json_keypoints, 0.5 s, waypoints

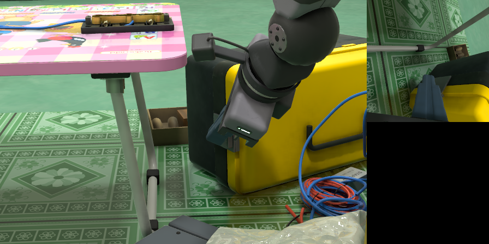R 153 -597 113, 26 -70 -66, -34 -71 62, 0. Camera 220 211 413, -2 -94 -33, -100 3 -2
{"arm": {"points": [121.7, -513.1, 192.3, 156.7, -590.0, 106.6, 150.0, -604.2, 118.9]}}

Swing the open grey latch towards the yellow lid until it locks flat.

{"arm": {"points": [113.6, -475.8, 240.7, 160.0, -537.2, 143.8, 142.3, -580.5, 181.4]}}
